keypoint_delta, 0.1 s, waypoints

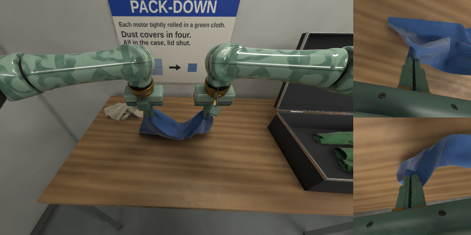R 109 319 364, -1 97 25, -100 -1 -2, 2. L -97 322 365, 0 97 24, 100 0 1, 2. Base. Head 0 43. Camera 530, 0 68 73, 100 0 0

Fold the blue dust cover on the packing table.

R500484500504500500495500499 L500484500504500500495500499 B500500500 E500498
